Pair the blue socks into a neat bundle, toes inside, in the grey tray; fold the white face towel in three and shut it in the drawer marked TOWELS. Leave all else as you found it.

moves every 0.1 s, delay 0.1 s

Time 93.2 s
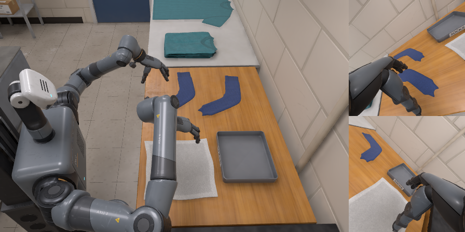C547 R503693402500600500597500525096t517487622i529606624m506607625r482607621e483664308 L474699494499600499403499476096t517513622i529394623m506393625r482393621e379705503

hold
R500498500 L500498500
R500492500e500493500 L500492500e500493500
R500485500e500485500 L500485500e500485500
R500479500e500479500 L499479500e500479500
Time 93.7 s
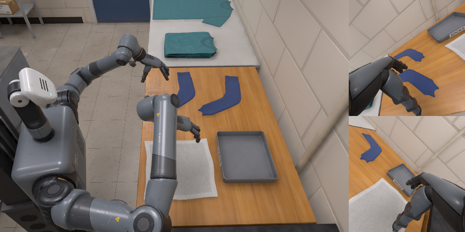C547 R503690403500600500597500525096t517487622i529606624m506607625r482607621e483663308 L474696494499600499403499476096t517513622i529394623m506393625r482393621e380704503

R499475499e500477500 L499475500e501477501
R499474500e500477500 L500474500e502477501
R500478500e500479500 L500478500e501478500
R500480500e500480500 L500480500e499479500
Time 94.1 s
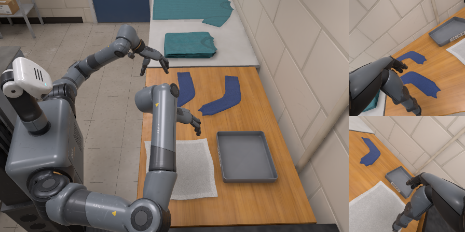C547 R503680402500600500597500525096t517487622i529606624m506607625r482607621e483653308 L474686494500600499403499476096t517513622i529394623m506393625r482393621e380694504

R500480500e500480500 L500480500e500480500
R500480500e500480500 L500480499e500481500
R500480500e500480500 L500479499e500480500
R500480500e500479500 L500479500e500479500
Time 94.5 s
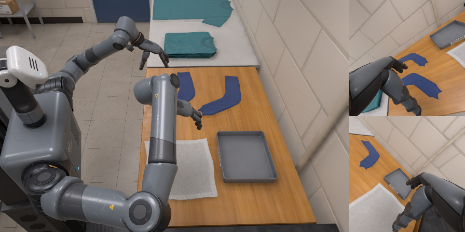C547 R503671403500600500597500525096t517487622i529606624m506607625r482607621e483645308 L474677494499600499403499476096t517513622i529394623m506393625r482393621e380686504

R500480500e500479500 L500480500e500480500
R500480500e500480500 L500481500e500480500
R499483500e500482499 L500483500e499482499
R499488500e500485499 L500488500e497485498
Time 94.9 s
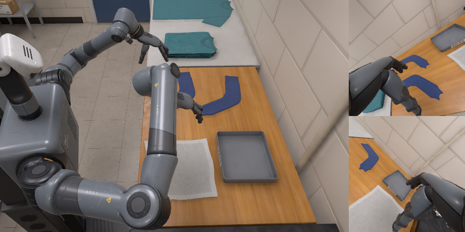C547 R503662403500600500597500525096t517487622i529606624m506607625r482607621e483634308 L474668494499600499403499476096t517513622i529394623m506393625r482393621e380675504

hold
hold
R501500500 L500500500
hold
